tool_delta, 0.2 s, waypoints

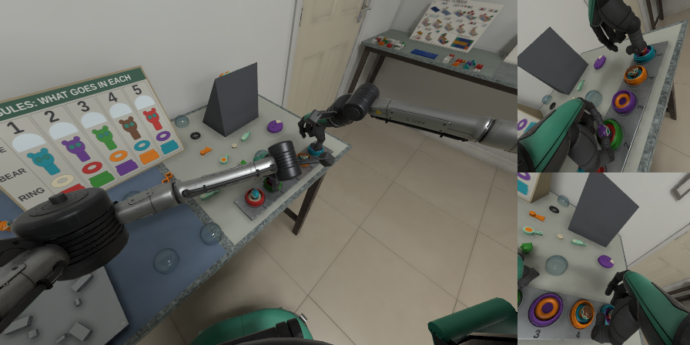R 170 411 481, 0 100 0, -41 0 91, 20, tips 17 23 107, 17 71 107, 6 44 74, -10 40 66, -22 39 59. L 55 464 365, -1 100 0, 16 0 -99, 10, tips 17 -29 107, 18 -63 108, 7 -44 66, -10 -42 59, -22 -41 53. Base. Head -14 42. Camera 487, 2 76 65, 100 -3 0

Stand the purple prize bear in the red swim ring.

R500500501500500501501t499499500i500500500m500500500r500500500l501501499 L500500500500500501490t500498499i501505498m500500500r501501501l501501500 B500500500
